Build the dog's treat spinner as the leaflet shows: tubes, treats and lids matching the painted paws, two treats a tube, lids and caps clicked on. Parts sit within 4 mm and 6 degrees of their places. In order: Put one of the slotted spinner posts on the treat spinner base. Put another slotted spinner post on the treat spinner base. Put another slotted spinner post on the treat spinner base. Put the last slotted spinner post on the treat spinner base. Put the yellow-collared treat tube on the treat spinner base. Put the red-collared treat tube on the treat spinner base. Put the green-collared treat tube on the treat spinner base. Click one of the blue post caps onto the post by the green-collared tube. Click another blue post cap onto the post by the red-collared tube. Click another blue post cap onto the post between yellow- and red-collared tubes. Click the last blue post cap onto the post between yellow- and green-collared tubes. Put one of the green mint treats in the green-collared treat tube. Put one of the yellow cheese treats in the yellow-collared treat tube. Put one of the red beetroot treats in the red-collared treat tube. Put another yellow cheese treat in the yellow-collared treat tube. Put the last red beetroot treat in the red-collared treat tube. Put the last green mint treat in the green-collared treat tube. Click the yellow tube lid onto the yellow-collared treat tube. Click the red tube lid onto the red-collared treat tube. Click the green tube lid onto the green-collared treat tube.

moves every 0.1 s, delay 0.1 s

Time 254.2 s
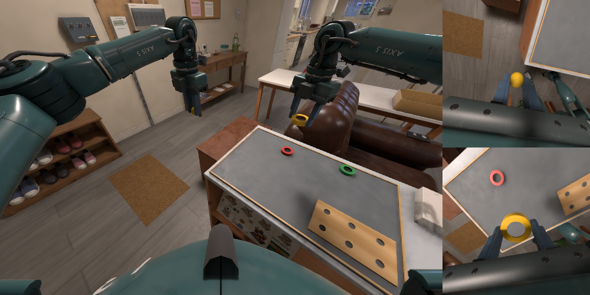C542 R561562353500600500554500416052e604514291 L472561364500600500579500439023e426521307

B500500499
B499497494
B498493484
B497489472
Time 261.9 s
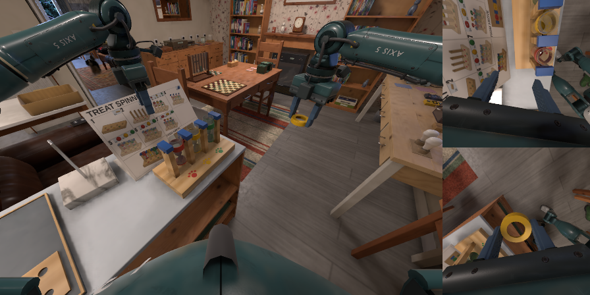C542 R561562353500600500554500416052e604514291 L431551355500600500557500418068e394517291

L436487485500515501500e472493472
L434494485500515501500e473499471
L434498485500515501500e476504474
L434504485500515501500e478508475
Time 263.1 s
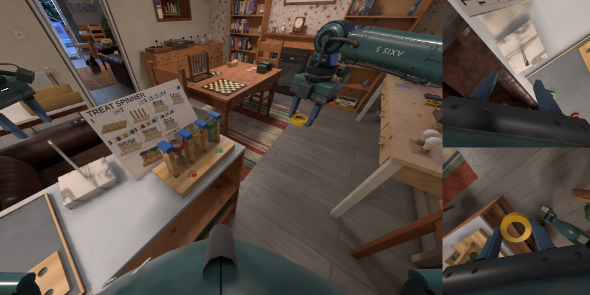C542 R561562353500600500554500416052e604514291 L355565335500600499496499400068e371527264

L461540491501510501500
L478535495500506501500
L492528499
L500516501
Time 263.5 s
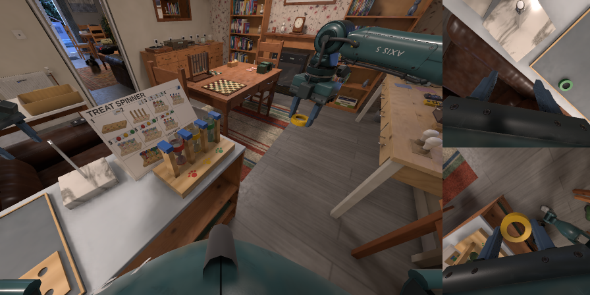C542 R561562353500600500554500416052e604514291 L341580331500600499484499401068e371532263

hold
hold
L500499500
hold
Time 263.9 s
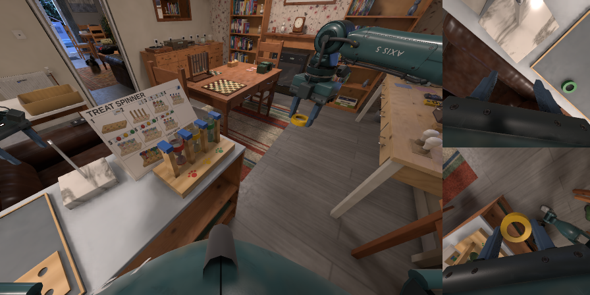C542 R561562353500600500554500416052e604514291 L341583331500600499484499401068e370532263

hold
hold
L499500500
hold
L500500500
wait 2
B499502504
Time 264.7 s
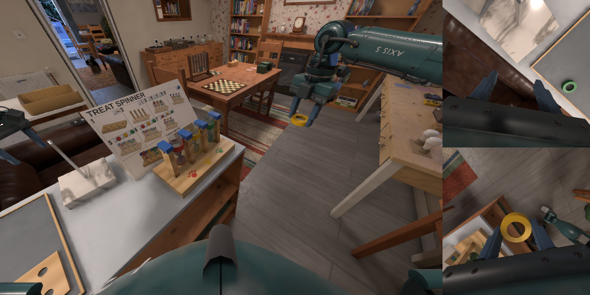C542 R561562353500600500554500416052e604514291 L341583331500600499484499401068e370532263

B496505513
B492510527
B487516542
B483521555
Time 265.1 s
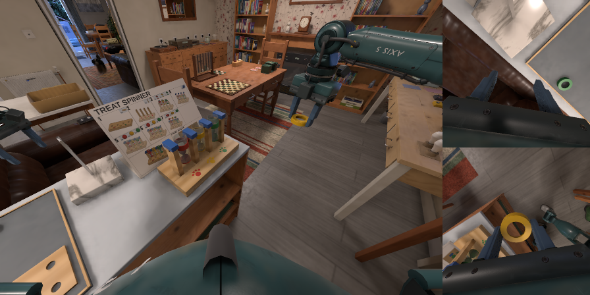C542 R561562353499600500554500416052e601514292 L341583331499600499484499401068e368532259

B480525564
B478527571
B477528575
B476528577
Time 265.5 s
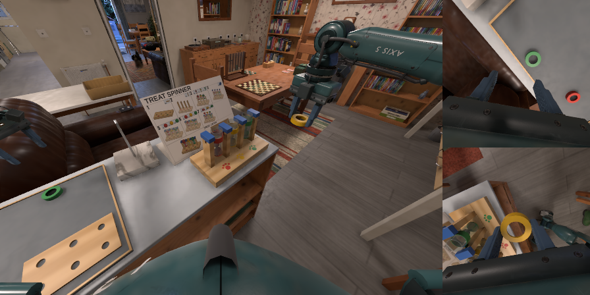C542 R561562353500600500554500416052e601514293 L341583331499600499484499401068e368532258

B477527575
B478526571
B481523562
B484520552
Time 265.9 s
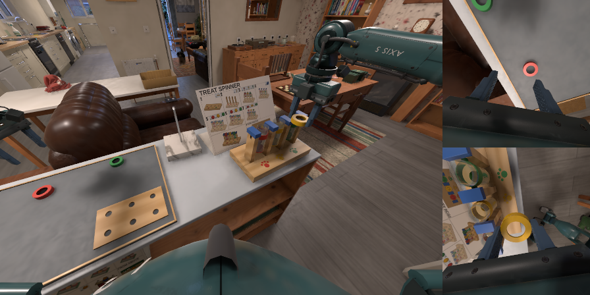C542 R561562353500600500554500416052e602514292 L341583331500600499484499401068e369532259

L501499500500500500500 B488515539
B493510526
hold
hold
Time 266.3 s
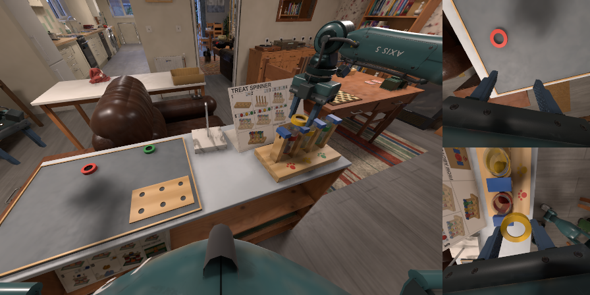C542 R561562353500600500554500416052e604514291 L341583331500600500484500401068e371532263

hold
hold
hold
hold
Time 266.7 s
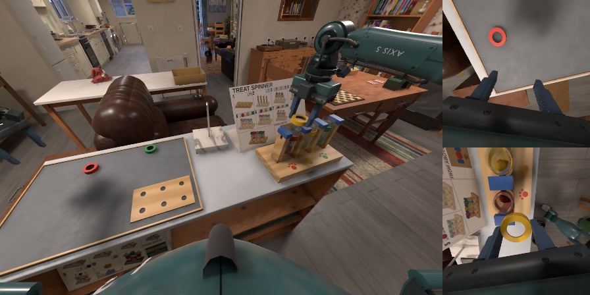C542 R561562353500600500554500416052e604514291 L341583331500600500484500401068e370532263

hold
hold
hold
L504506504
L509513508
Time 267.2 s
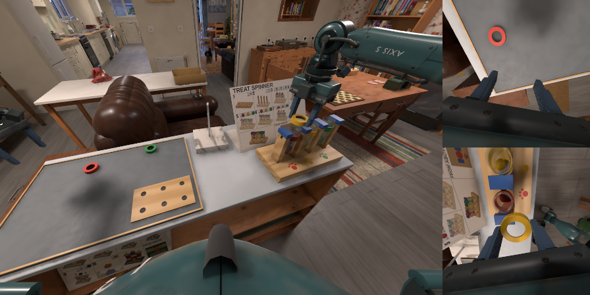C542 R561562353500600500554500416052e604514291 L341583331500600500484499401068e370532263

L517526516
L523536522500501499500
L526541526
L525539525
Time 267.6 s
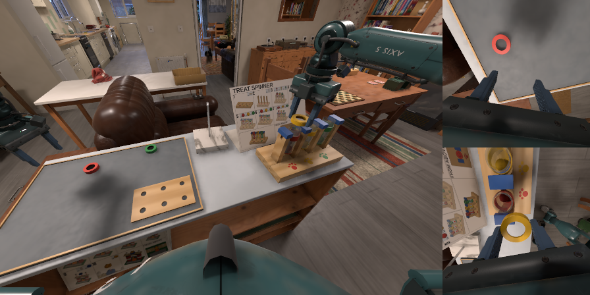C542 R561562353500600500554500416052e604514291 L348594338500600499483499401068e374536270

L520531519
L513520512
L506509506
hold
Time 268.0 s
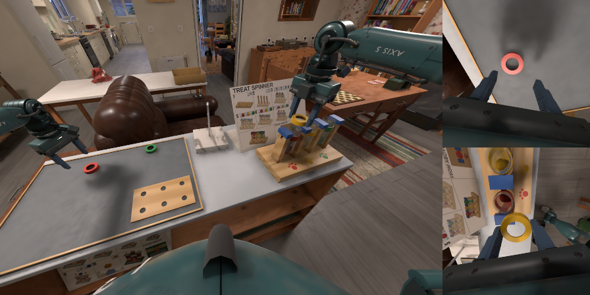C542 R561562353500600500554500416052e604514291 L355606346500600499483499401068e377540275

hold
hold
hold
L500505501
L501513502
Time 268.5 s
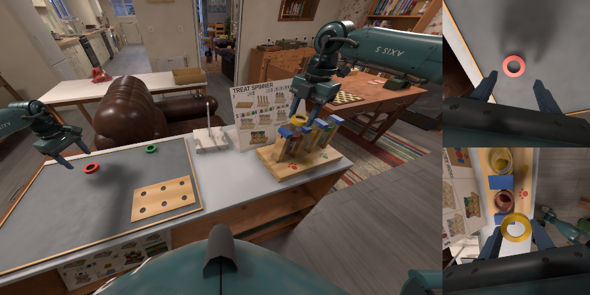C542 R561562353500600500554500416052e604514291 L355606346500600500483500401068e377540275

L503523504
L503529505
L502528504501500500500
L501523501
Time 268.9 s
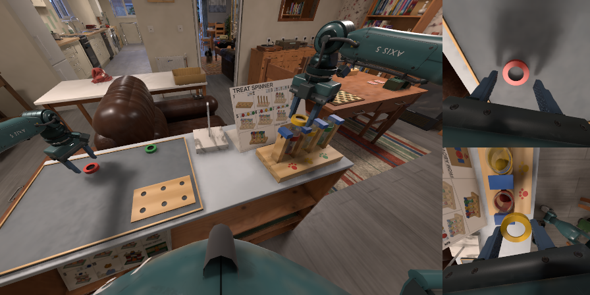C542 R561562353500600500554500416052e604514291 L356617348500600500483500402068e380545278

L500516500
L500510500
L500504501
hold
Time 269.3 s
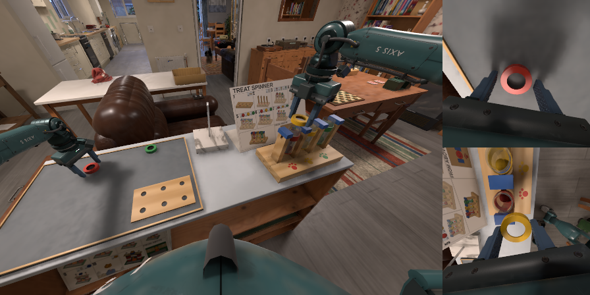C542 R561562353500600500554500416052e604514291 L356621348500600501483500402068e381547279

hold
L500502500500500500460
L500503500500500500460
L500502500500500499460
L501502502501501499460
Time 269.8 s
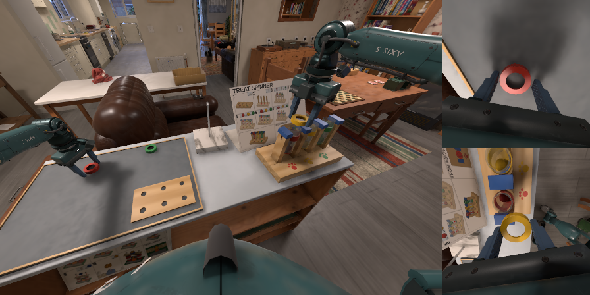C542 R561562353500600500554500416052e604514291 L356621347499600499483499401054e381547280

L501502502501501500490
L501502502501500500490
L500502502501500499490
hold
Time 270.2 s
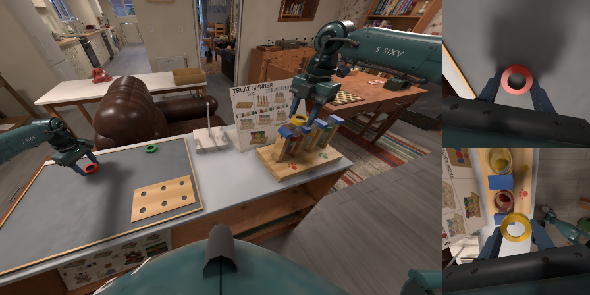C542 R561562353500600500554500416052e604514291 L356621347500600500483500402053e381547280

hold
hold
hold
L505489502501500500500
L512476502501499500500
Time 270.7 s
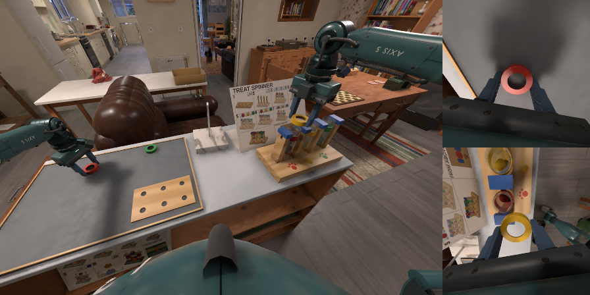C542 R561562353500600500554500416052e604514291 L356621347500600500483500402053e381547280

L531470500500496500500
L550473499499493500500
L562476499499491499500e495485495
L563477500499491499500
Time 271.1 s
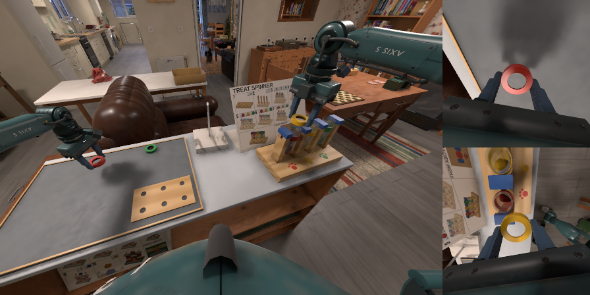C542 R561562353500600500554500416052e604514291 L371610348499600501489500401052e377541275

L563477500499491499500
L564477500499491499500
L563477500500491499500
L563477500500491499500
